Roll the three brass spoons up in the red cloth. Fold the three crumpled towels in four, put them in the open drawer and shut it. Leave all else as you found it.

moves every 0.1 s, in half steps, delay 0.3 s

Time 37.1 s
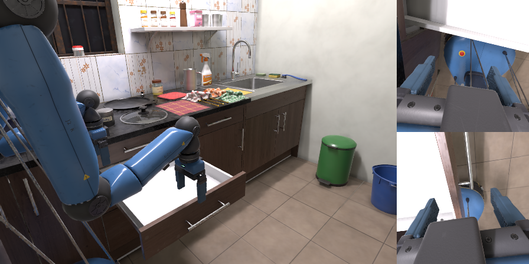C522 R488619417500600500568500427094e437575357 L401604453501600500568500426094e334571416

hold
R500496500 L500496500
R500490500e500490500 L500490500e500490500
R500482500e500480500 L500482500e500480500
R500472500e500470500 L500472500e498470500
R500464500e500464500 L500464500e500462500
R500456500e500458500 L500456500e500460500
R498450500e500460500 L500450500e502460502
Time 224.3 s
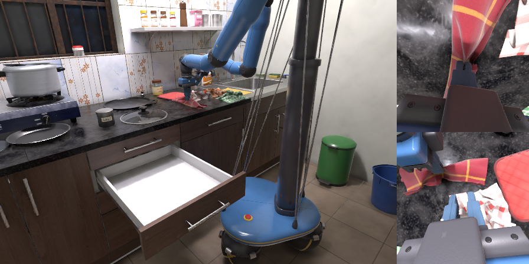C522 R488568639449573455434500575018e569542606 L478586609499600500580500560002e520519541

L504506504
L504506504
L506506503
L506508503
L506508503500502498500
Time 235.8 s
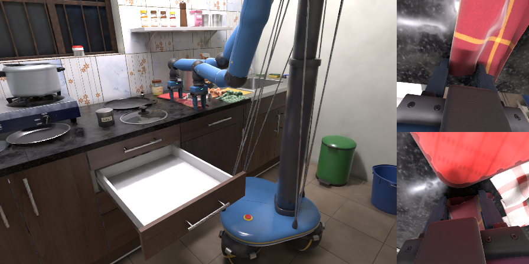C522 R458593634500600500582500557054e533529608 L496593583500600500580500560049e538539514

hold
R500504498500500500495 L500502500498500500495
hold
hold
R500502500
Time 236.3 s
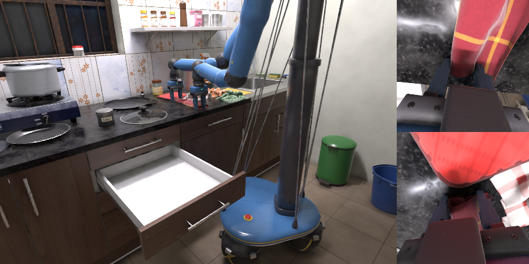C522 R458593634500600500582500557049e533529608 L496593582500600500580500560045e538539514

R500502500498500500495 L500504500500500500496
R500504500
hold
L500502500
R500502500500500500495 L500502500498500500496
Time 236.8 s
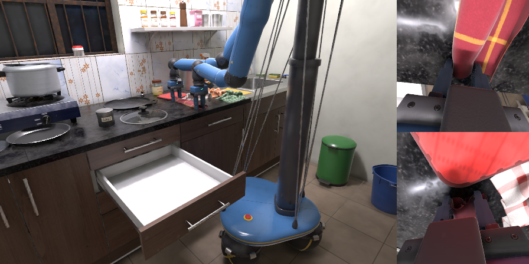C522 R458593634500600500582500557039e533529608 L496593582500600500580500560036e537539514

hold
R500504500
hold
L498504500
hold
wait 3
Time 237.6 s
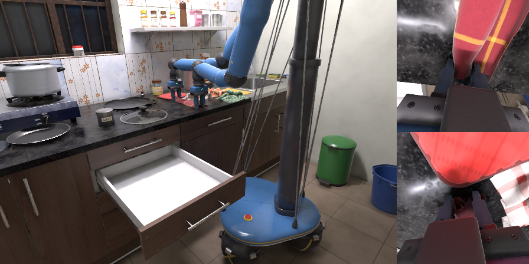C522 R458593634500600500582500557034e533529608 L496593583500600499580500560032e537539514

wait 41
R498504500498500500495 L500504498500500502495
hold
R500504500
hold
hold
hold
R500502500500500500495 L500504500500500500496
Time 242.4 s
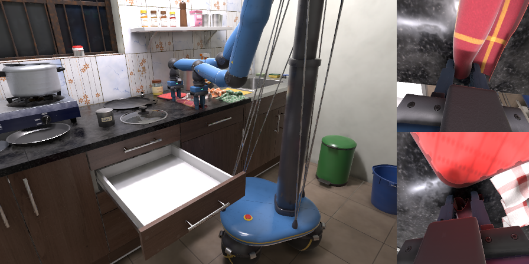C522 R458593634500600499582500557029e533529609 L496593582499600500580500560027e538539514

R500504500
hold
hold
hold
hold
hold
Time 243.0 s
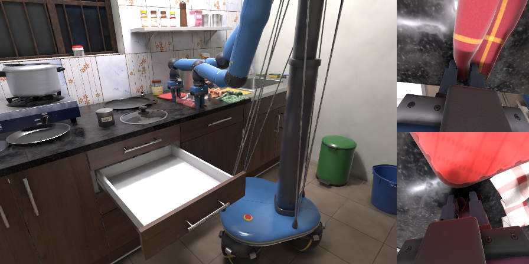C522 R458593634500600500582500557024e533529608 L496593582499600500580500560023e538539514

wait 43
R500502498500500500495 L498504500498500500495
hold
R498504500 L500504498
hold
R500504500
hold
R500504500498500502495 L500504500500500500495
hold
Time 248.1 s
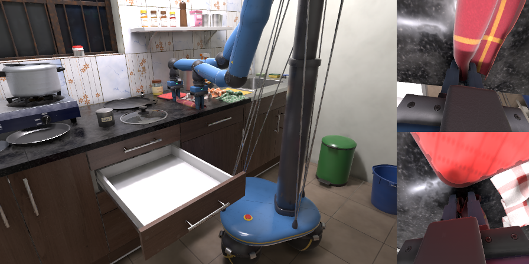C522 R458593634501600500582500557019e533529608 L496593582499600500580501560018e538539514

R500504500500500500495 L500504498498500500497
hold
L498504500500500500497
hold
R500502500500500500497
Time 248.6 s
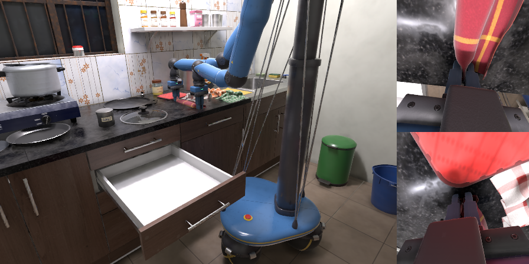C522 R458593634500600500582500557010e533529608 L496593582499600500580501560010e538539514

R500502500500500500505
R498504500500500500490 L500504498
hold
hold
hold
hold
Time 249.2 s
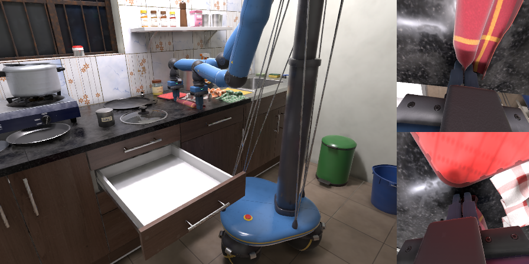C522 R458593634500600500582500557007e533529608 L496593583499600500580500560006e538539514

hold
R500502500
hold
L500506498
hold
R498504500 L500504498
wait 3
R500502500 L500506500
hold
L500504498
hold
R498504500
hold
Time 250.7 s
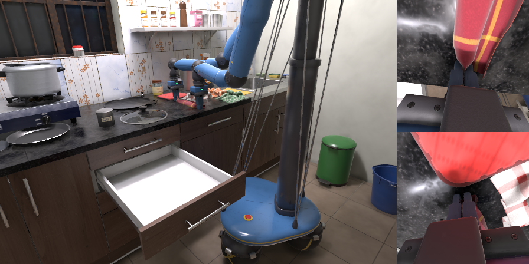C522 R458593634500600500582500557006e533529608 L496593582499600500580500560006e538539514

hold
R500502500
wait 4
R498504500
hold
L500506500
hold
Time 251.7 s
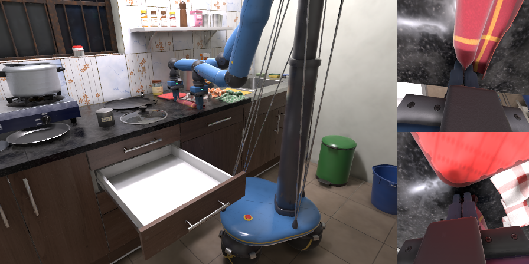C522 R458593634500600500582500557006e533529608 L496593582499600500580500560006e538539514

R500502500
L500504498
hold
R500504502
hold
hold
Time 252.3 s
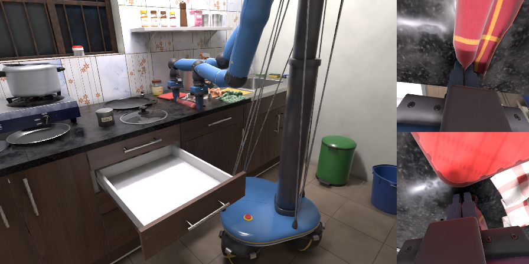C522 R458593634500600500582500557006e533529608 L496593582499600500580500560006e538539514

R498502500
hold
R500504500 L500506500
hold
L500504500
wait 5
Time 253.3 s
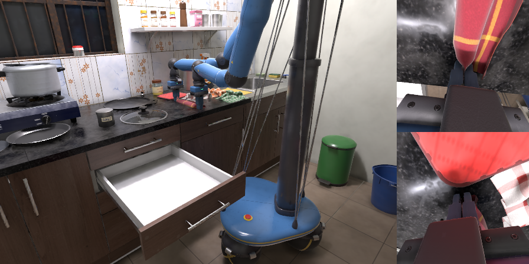C522 R458593634500600500582500557006e533529608 L496593582499600500580501560006e538539514

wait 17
R498500502 L500502498
R498496502 L500498498500502498500
R498494502 L502496498
R498490502 L502492498
R498488500 L502490498
R498488498 L500488498
R498488498 L500488498
R498488500 L500488496
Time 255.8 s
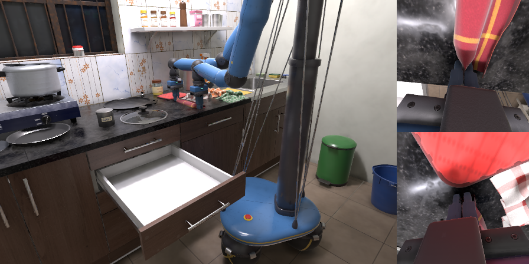C522 R457592635500600500582500557006e533529608 L496592582500600500581500559006e538539514

R498488500 L500490496
R498488500 L500490498
L500492498
hold
R500498500
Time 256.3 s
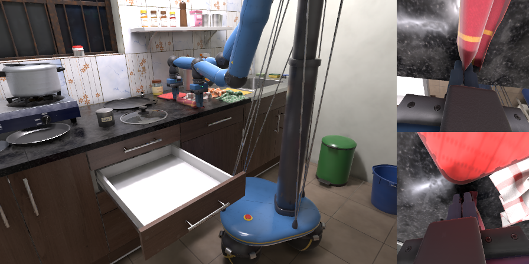C522 R457589634500600500582500557006e533529608 L496589581500600500581500559006e538539513

hold
hold
hold
hold
hold
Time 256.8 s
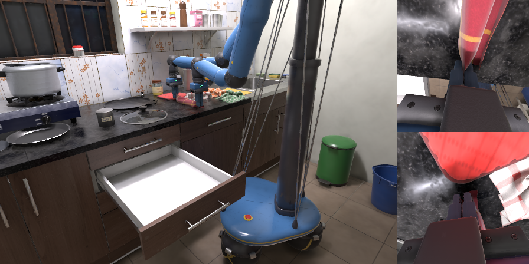C522 R457588634500600500582500557006e532529608 L496589581500600500581500559006e538539513

hold
hold
hold
hold
R491492487495498506500 L493490489495498506500
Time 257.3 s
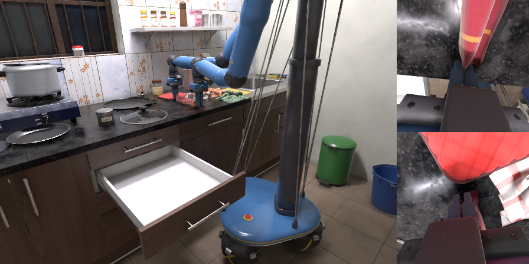C522 R457588634500600500582500557006e532529608 L496589581500600500581500559006e538539513

R480484474489496513500 L486482479489496513500
R477480470489496517500 L484480475487496515500
R475480468489496517500 L484480475487496517500
R473486468485496517500 L482486473485496517500
R471492466484496519500 L477492470484498519500
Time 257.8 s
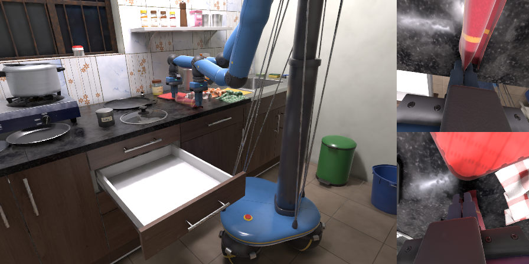C522 R454587632495600496581506558006e533529608 L495587579495600496579506560006e538539513

R471496466484498521500 L475496470484498519500
R469494467484498521500 L475496472484496519500
R469494467484496521500 L475496472482496520500
R471494466484496521500 L475494470482498522500
R471494466484498519500 L475492470484498521500
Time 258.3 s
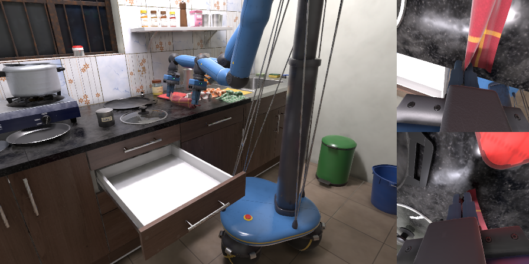C522 R447584622478596483576528558006e535531607 L489583571479596482575528560006e540540513

R471494466484498519500 L477494470484496519500
R471496468484496521500 L478496474484496519500
R473498472482496522500 L478498476484498519500
R474498474482498520500 L478500476482498520500
R476498474484498519500 L480500476482498520500
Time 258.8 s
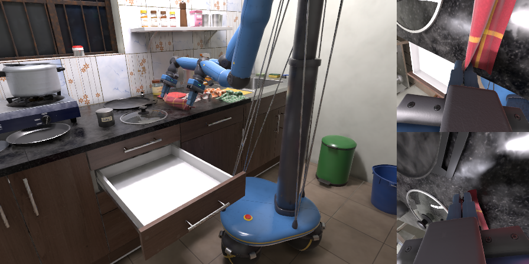C522 R438582613461586468567551554006e537532606 L482582563462586466565551556006e541540512

R475498472484498521500 L480498478484498519500
R473498472482498520500 L480498476484498519500
R473498472482498520500 L480498476481498518500
R476498474484498519500 L480498480483498517500
R489500485491498511500 L489498489491498511500
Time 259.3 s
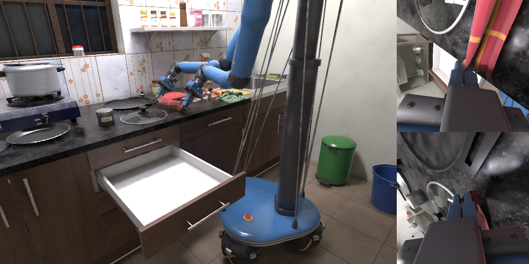C522 R431582605447571454554571546006e537532607 L475582557448571452552571547006e541540513

R498498496 L498500496496500504500
hold
hold
hold
hold
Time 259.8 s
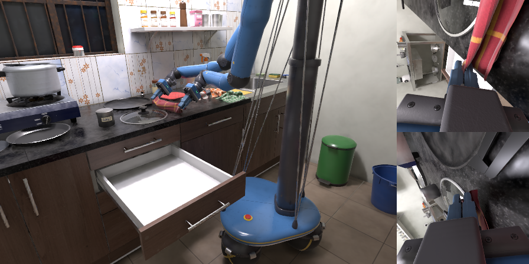C522 R426582600440558446544581539006e535531607 L471582552441558444542582539006e541539514

hold
hold
hold
hold
hold
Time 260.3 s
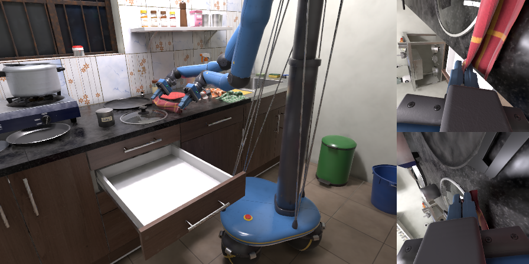C522 R426582600440558446544581539006e535531607 L471582552441558444542582539006e541540514

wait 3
R504506502509500491500 L504504502511500489500
R506514505520500480500 L506510505520498478500
R506514505524500474500 L506512505524498474500
R507514507524500474500 L507510507526500474500
R509514507524500474500 L509510507526500476500
R511514507524500474500 L509510509524500476500
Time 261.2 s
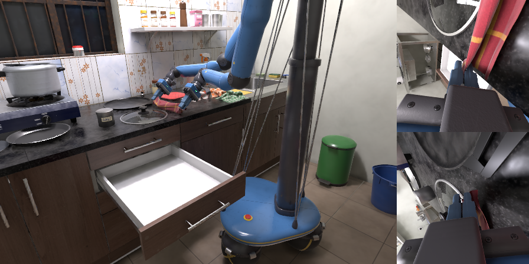C522 R427584601444566450549575544006e534531606 L472583553446567448548575546006e541540512

R511512509524500474500 L509510509524500474500
R511514509524500474500 L509508509524500474500
R509512507524500474500 L509508507524500476500
R509512507524500474500 L509508509524500476500
R509510507524500474500 L509508509526500474500
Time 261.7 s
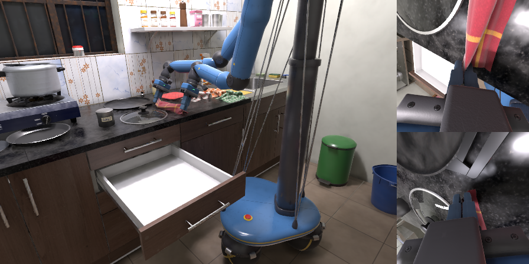C522 R429588603464587468565548558006e528526604 L474586555466588467564547560006e539541509

R511510509524500474500 L511506509526500474500
R511510509524500474500 L511506509524498476500
R509508507522502476500 L509504509522500476500
R504502504515500485500 L505502506515500485500
R502500502
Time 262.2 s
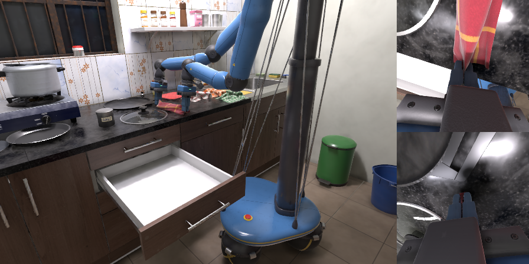C522 R432591605487599489573517566006e517518601 L477588558489599490572515568006e537541505

hold
hold
hold
hold
hold
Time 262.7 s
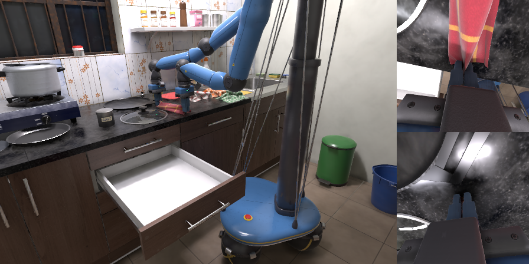C522 R433592606499600500575500567006e509509599 L478589559500600500572499569006e535541504

L502498500500500500540
L502498500500500500540
L502498500498500500540
L500496500498502500540
L500496500500502500538
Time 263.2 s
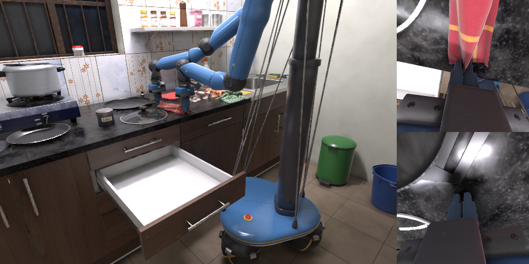C522 R433593606499600500575501567006e509509599 L478589559500600500572499569006e536541504

hold
hold
hold
hold
hold
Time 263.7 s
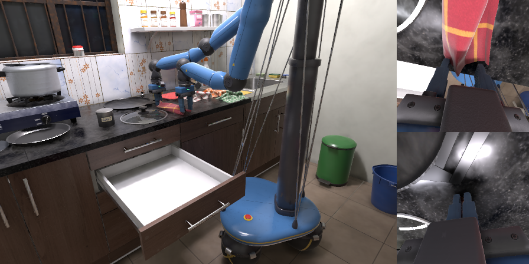C522 R433592606499600500575501567006e509509599 L478589559500600500573500568046e536541505

hold
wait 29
L486502495500500502488
L471508490
L477512494500498500500
L490512501
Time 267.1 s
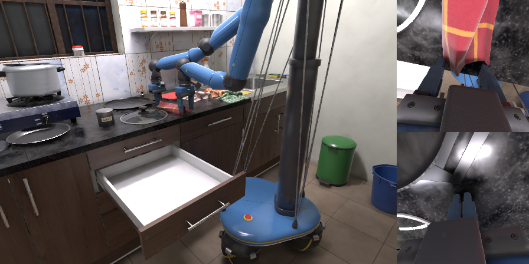C522 R433592606499600500575501567006e509509599 L478589559500600500573500568063e536541505

L496512502
L496512502
L498506502
hold
hold
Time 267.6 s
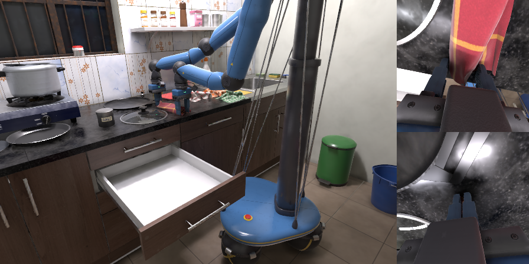C522 R433592606499600500575501567006e509509599 L473592558500600500572500569051e533540506

L500500500
hold
hold
hold
hold
hold
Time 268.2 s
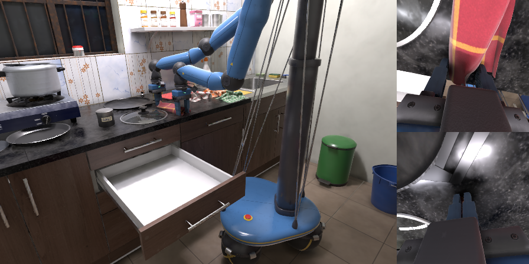C522 R433592606499600500575501567006e509509599 L473593559500600500572500569051e533540506

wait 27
L500502500
hold
L500502500
L500502500500500500493
L500502500
L500502498
L500502498500500500504
L500504500500500500505
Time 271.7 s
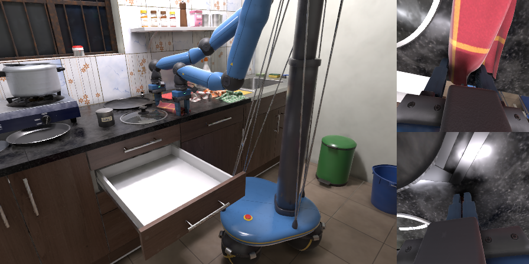C522 R433592606499600500575501567006e509509599 L473593559500600500572500569050e533540506

hold
L500502498500500500494
hold
hold
L500504500
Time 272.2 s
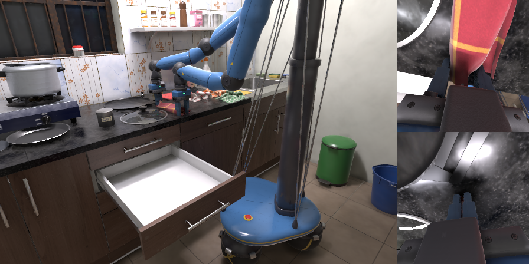C522 R433592606499600500575501567006e509509599 L473593558500600500572500569042e533540505

L500504498498500502493
hold
L500502498500500500500
hold
L500504498498500500494
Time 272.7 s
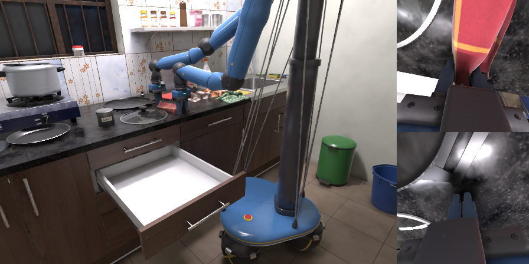C522 R433592606499600500575501567006e509509599 L473593558499600500572500569031e533540505

L500504498
L500504498
L500504498500500500500
R500500500 L500504498500500500492
hold
L498504496498500500490
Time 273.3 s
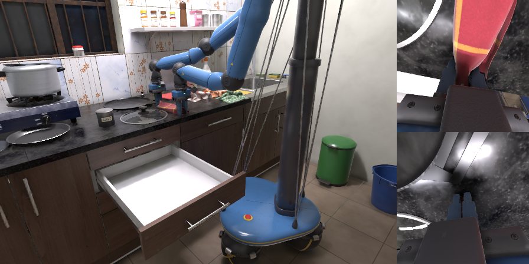C522 R433592606499600500575501567006e509509599 L473593558500600500572500569027e533540505

hold
hold
hold
L498504496
hold
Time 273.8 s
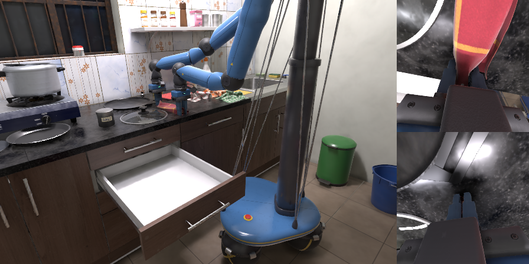C522 R433592606499600500575501567006e509509599 L472593558500600500573500569026e533540505

hold
hold
hold
hold
hold
